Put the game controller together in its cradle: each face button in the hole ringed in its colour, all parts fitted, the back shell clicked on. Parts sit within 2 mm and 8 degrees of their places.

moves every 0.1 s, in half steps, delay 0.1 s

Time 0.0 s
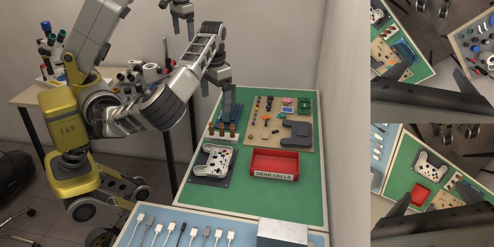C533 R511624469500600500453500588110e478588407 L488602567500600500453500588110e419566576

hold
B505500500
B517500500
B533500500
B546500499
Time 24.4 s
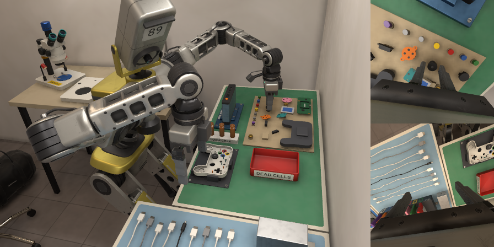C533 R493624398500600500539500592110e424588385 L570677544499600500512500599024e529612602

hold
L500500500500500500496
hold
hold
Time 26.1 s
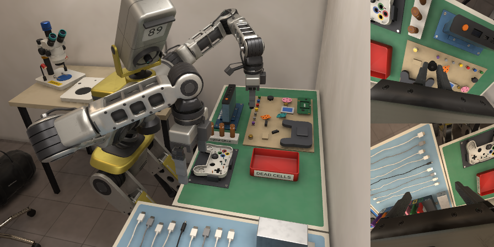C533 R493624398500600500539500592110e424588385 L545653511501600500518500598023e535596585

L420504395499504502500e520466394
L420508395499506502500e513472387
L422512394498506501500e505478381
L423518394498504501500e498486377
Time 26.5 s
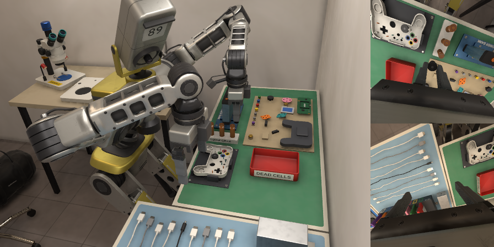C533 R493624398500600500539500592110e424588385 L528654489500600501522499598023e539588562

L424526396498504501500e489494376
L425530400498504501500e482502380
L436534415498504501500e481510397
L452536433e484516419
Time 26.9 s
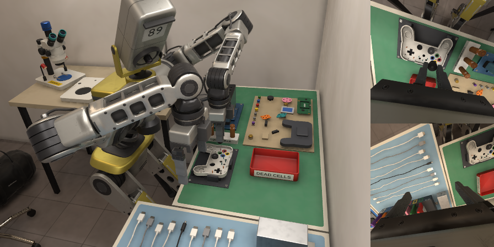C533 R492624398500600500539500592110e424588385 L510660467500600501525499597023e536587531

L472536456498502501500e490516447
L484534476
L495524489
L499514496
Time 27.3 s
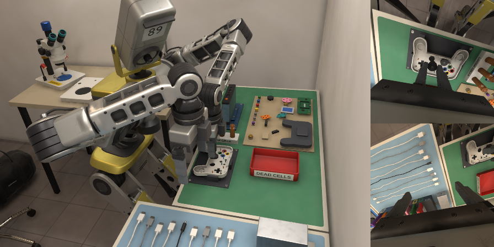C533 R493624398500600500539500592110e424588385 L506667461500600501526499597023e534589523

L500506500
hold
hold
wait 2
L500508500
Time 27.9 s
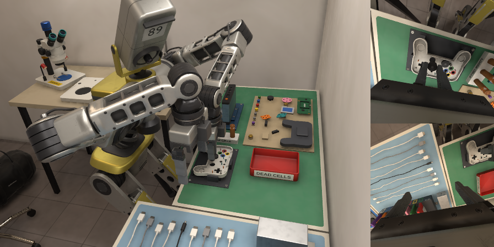C533 R493624398500600500539500592110e424588385 L506668460500600500526500597023e534590522

L500516500
L498522501
L498524501
L501524502
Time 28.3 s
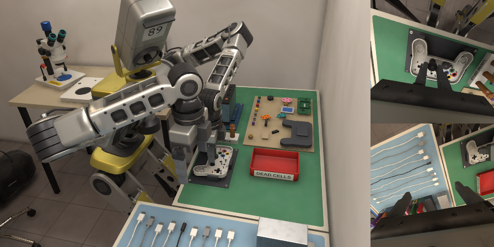C533 R493624398500600500539500592110e424588385 L506671460500600500526500597023e535591522

L500522500
L500516500
L500512500
L500508500
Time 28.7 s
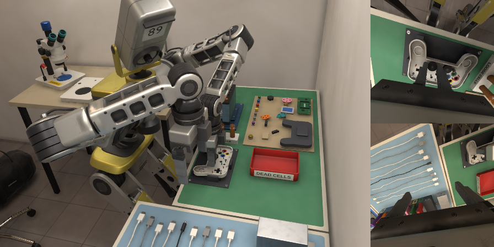C533 R493624398500600500539500592110e424588385 L506675460500600500526500597023e535593520

L500506500
hold
hold
hold
L500500500500500500510
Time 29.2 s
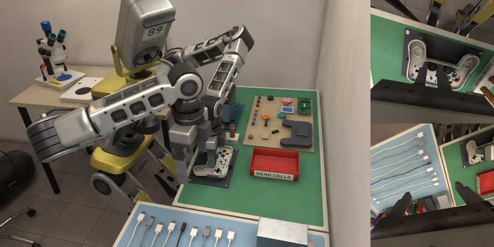C533 R493624398500600500539500592110e424588385 L506676461500600500526500597023e535594520

hold
hold
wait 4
L500500500500500500494
hold
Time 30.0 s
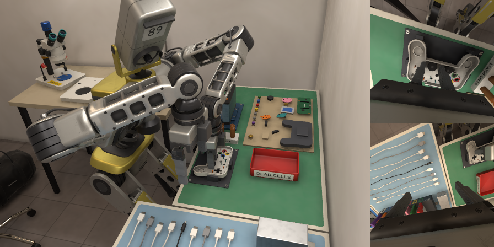C533 R493624398500600500539500592110e424588385 L506676461500600500526500597033e535594520

hold
L500496500
L500492500
L502480501
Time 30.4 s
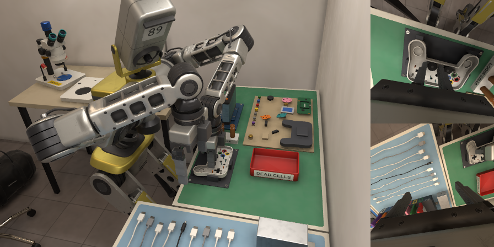C533 R493624398500600500539500592110e424588385 L506676461500600500526500597027e535594520

L505468503
L517460516
L536462537e511478555
L557466558500500500497
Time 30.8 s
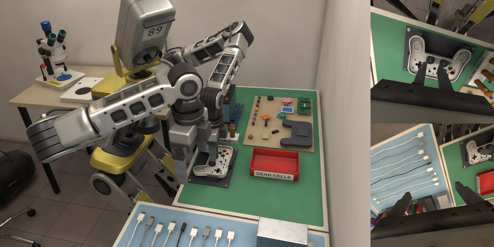C533 R492624398500600500539500592110e424588385 L509669463500600500526500597027e536591524

L572474570500500500497
L578482578
L581488580e517506602
L583498581e509510598
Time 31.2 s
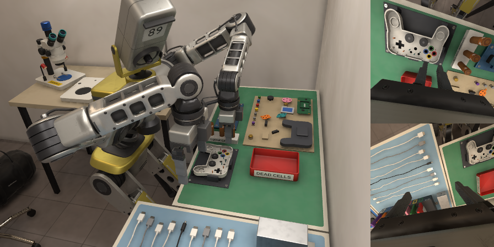C533 R493624398500600500539500592110e424588385 L524664478500600500526500597024e541590543

L583508579e505520592
L572520572e505528578
L557530556e503526558
L538534536e504520532
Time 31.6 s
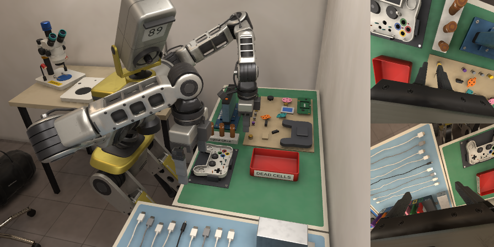C533 R493624398500600500539500592110e424588385 L541667495500600500526500597024e542595565

L520534519
L509528508
L501520502
L500510500
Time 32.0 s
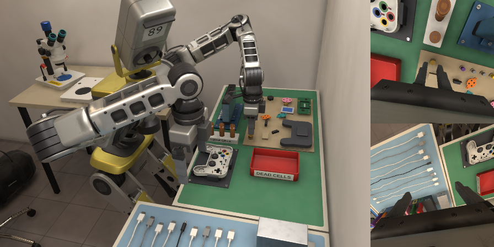C533 R493624398500600500539500592110e424588385 L544673498500600500526500597024e543598567

hold
hold
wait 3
L498504501
L496510501
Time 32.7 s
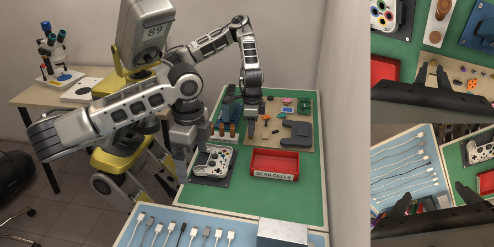C533 R493624398500600500539500592110e424588385 L544674498500600500526500597024e543598567

L496516501
L498516501
L500514500
L500510500
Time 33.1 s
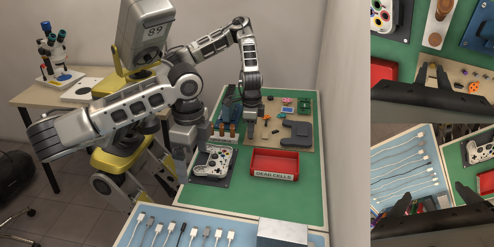C533 R493624398500600500539500592110e424588385 L544677498500600500526500597024e544600567

L500506500
hold
hold
L500500500500502500491
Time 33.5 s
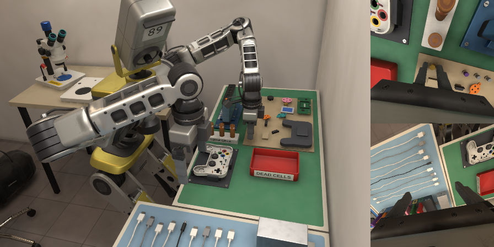C533 R493624398500600500539500592110e424588385 L544678498500600500526500597024e544600566

hold
L500500500500500500500
hold
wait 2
L500500500500500500496
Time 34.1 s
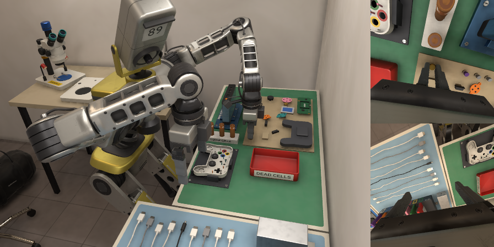C533 R493624398500600500539500592110e424588385 L544678498500600500526500597015e544600566

hold
hold
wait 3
L500488500
L500472500
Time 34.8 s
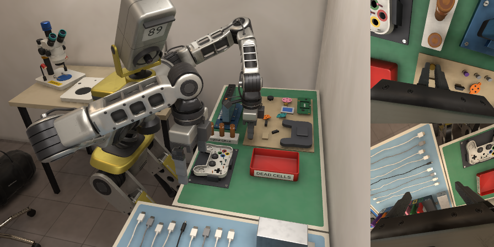C533 R493624398500600500539500592110e424588385 L544678498500600500526500597014e544600566

L498448499
L491430497e485468507
L471412486e480454498
L447410477e478448484
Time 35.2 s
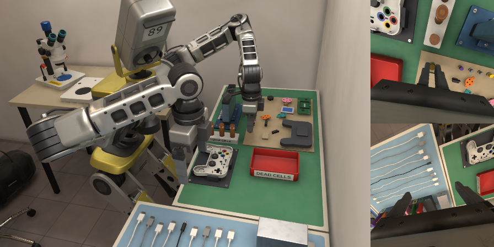C533 R493624398500600500539500592110e424588385 L543668498500600500526500597014e542596568

L418438465
L397476456
L390514454
L395538457e494480418
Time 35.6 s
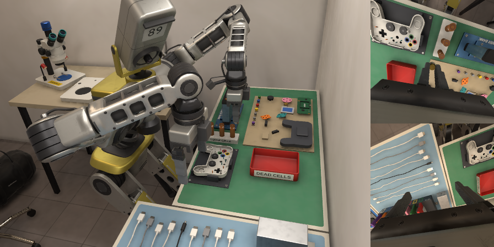C533 R493624398500600500539500592110e424588385 L527655491500600500526500597014e539587560

L412548464e493488423
L433548472
L457544482
L476534491
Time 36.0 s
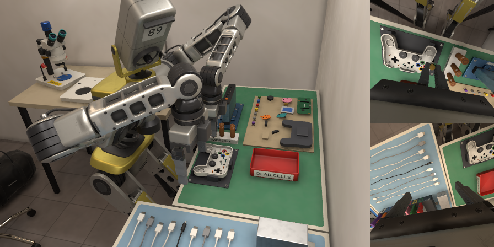C533 R492624398500600500539500592110e424588385 L508664483501600501526499597014e537584544

L490522495
L498514499
hold
hold
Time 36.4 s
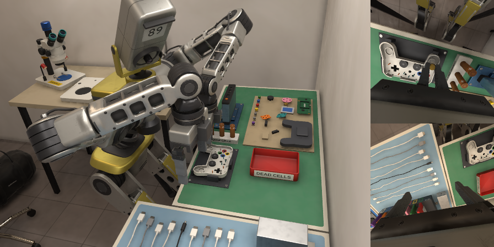C533 R493624398500600500539500592110e424588385 L505669482500600500526500597014e537585539

hold
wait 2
L500506500
L500512500
L500516500
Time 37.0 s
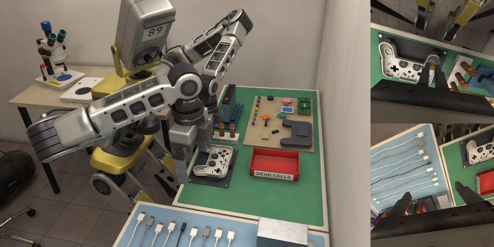C533 R493624398500600500539500592110e424588385 L505670482500600500526500597014e538586539

L500516500
L500514500
L500512500
hold
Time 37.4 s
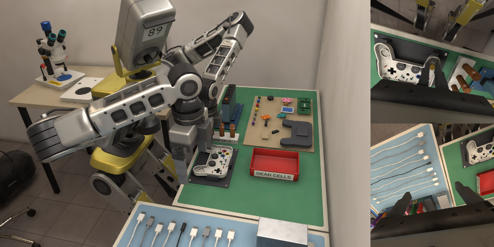C533 R493624398500600500539500592110e424588385 L505673482500600500526500597014e538587538

L500504500
hold
hold
hold
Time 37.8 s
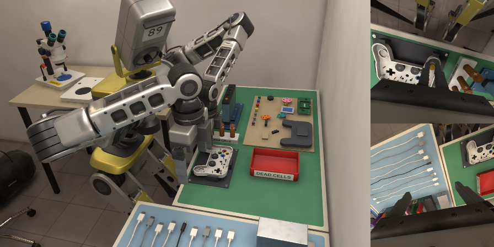C533 R493624398500600500539500592110e424588385 L505674482500600500526500597014e538588537

hold
L500502500
hold
L500500500500500500504
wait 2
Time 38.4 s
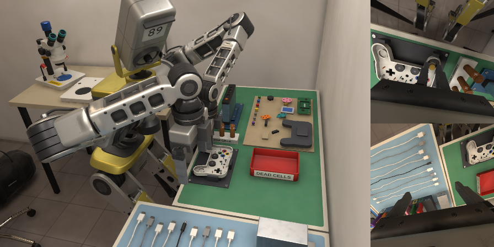C533 R493624398500600500539500592110e424588385 L505674482500600500526500597018e538588537

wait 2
L500494500
L500486500
L503472503
L511458507500498500500e494480529
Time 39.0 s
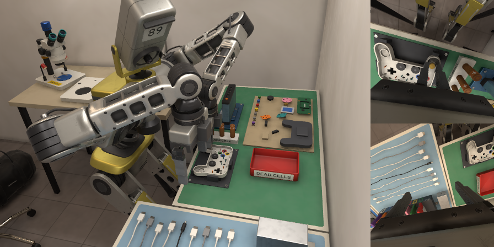C533 R493624398500600500539500592110e424588385 L505672482500600500526500597018e538587538

L527446521500496500500e496478554
L547442538500494500505e499486580
L568450559500490500500e500500602
L584460570500488500500e499512613
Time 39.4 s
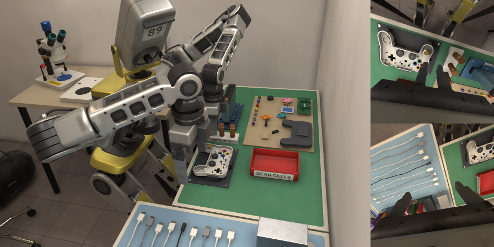C533 R493624398500600500539500592110e424588385 L514660490500600500521500598023e538584555

L594474576500486500500e495522612
L597484579500486500500e490530604
L598492581502486499500e487536594
L600498580502486499500e485536582
